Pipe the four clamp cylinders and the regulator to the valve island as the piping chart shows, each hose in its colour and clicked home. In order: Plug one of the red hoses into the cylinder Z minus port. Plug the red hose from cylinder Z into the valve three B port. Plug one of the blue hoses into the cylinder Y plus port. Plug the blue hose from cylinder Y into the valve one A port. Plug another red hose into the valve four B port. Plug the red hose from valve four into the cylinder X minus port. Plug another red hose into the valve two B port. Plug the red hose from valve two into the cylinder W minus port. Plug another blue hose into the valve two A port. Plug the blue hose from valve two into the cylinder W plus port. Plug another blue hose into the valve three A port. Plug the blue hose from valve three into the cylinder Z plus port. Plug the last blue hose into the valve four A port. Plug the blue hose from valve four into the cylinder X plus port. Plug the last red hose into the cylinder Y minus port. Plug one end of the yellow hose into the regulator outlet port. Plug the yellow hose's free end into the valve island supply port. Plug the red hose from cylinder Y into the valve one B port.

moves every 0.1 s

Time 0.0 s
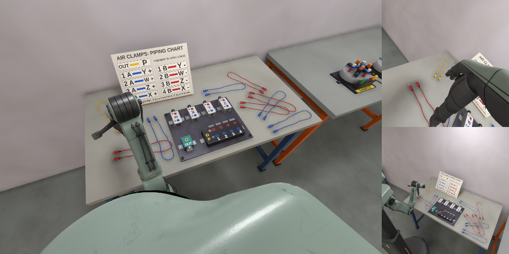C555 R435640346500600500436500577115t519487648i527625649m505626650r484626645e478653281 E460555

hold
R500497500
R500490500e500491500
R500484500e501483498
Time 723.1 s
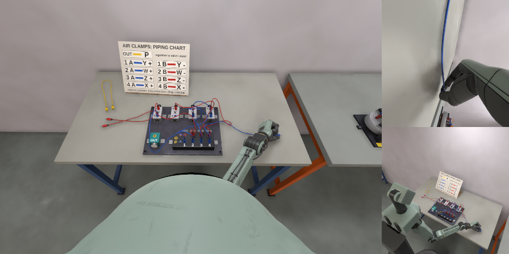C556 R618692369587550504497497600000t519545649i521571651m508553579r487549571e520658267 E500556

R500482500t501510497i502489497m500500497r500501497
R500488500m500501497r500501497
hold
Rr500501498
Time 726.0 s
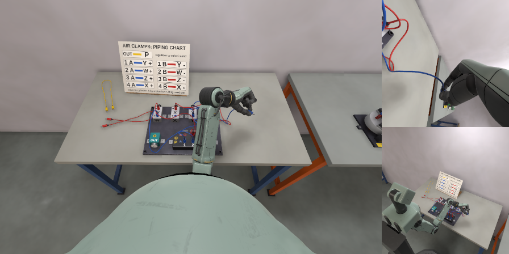C556 R569648374566572480542487590000t519544649i522571651m509554576r487552567e510654285 E500556

R468485506505509509500
R468487505505508509500
R467489506505508509500
R466491506506508510500
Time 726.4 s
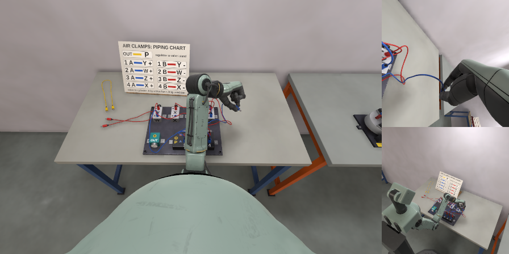C556 R554642376553582479554486583000t519544649i522571651m509554576r487552567e506650293 E500556

R465492506507507510500
R465494505507507510500
R466494505507507511500
R466495505508506511500
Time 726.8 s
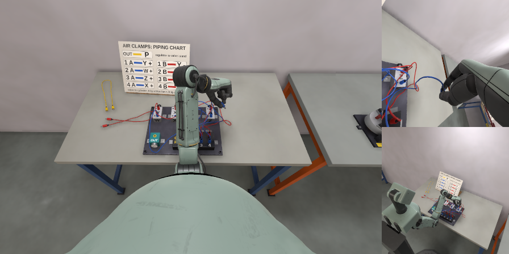C556 R536640379536592485566486574000t519544649i522571651m509554576r487552567e501647298 E500556

R466497505509506510500
R466499504509505511500t504519493i502481493
R466501504509504511500t503513496i501488496m500501499
R466502504509504511500t504515495i502485495m500501500
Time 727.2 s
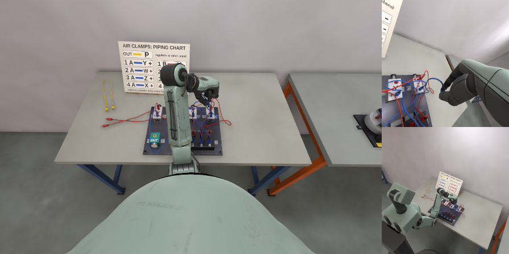C556 R521640381522598495573487567000t520544649i521571651m509554576r487552567e497646299 E500556

R467504503509504512500t503511497i502489497
R467506504510503512500t502511497
R467508504511503512500t501512496i502488496
R470510503511503512500t501511497i502489497
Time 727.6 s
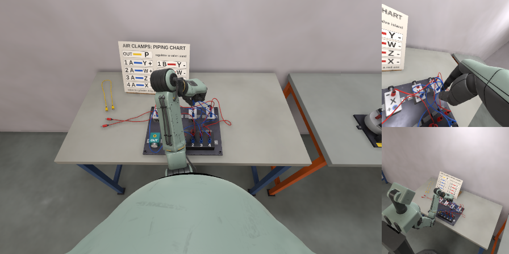C556 R504643384502599512579491560000t521544649i521571651m509555576r487552567e494648295 E500556

R473514502511503512500
R476518502511503513500
R479521502510503513500t501512496i501487496
R483523502509503512500t501514496i502485495
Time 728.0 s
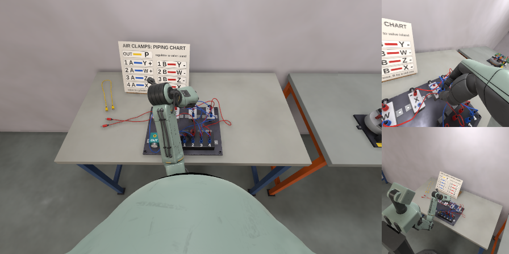C556 R494650385486596526583497556000t521544649i522571651m509555576r487552567e494653286 E500556

R487525502508503510500t501516495i502483494
R490526503507502509500t501518494i503481493
R492526504506501508500t502520493i504480493
R495523504505501506500t502522492i504478492
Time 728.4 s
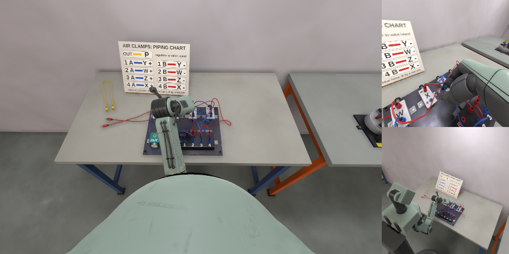C556 R488662388473589537585503553000t520544649i522571651m509555576r487552567e496657276 E500556

R497518504504501504500
R497514504502501502500
R497510504t501515494i502484494
R498506503t501510497i501489497
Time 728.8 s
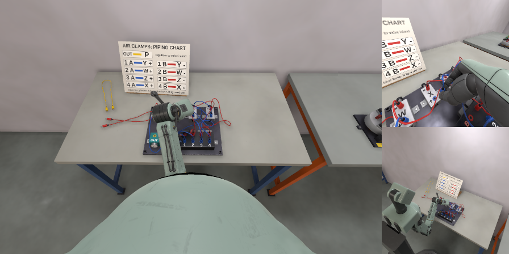C556 R486668389471587540585504552000t520545649i522571651m509555576r487552567e496658273 E500556

R499504503
hold
R500500500
hold
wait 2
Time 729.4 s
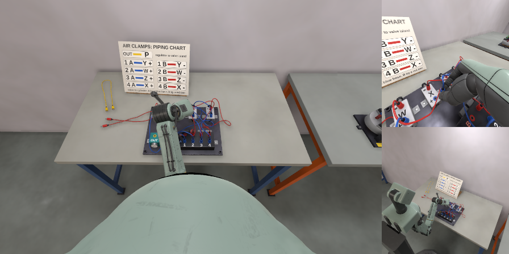C556 R486669390471587540585504552000t520544649i521571651m509555576r487552567e496658273 E500556

R498503502501500499500
R496506504502500498500
R493510507502500496500
R490514509503500495500
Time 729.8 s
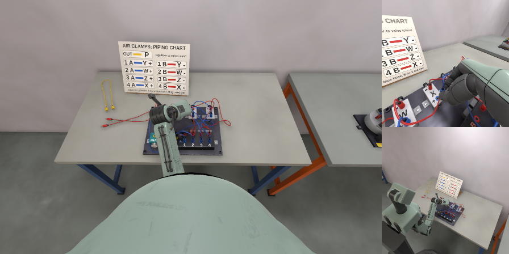C556 R484672393475587542585499552000t520544649i521571651m509555576r487552567e496658273 E500556

R492515508503500496500
R495513505502500497500t500513496i502487496
R498509502t500512497
R499506500501500500500
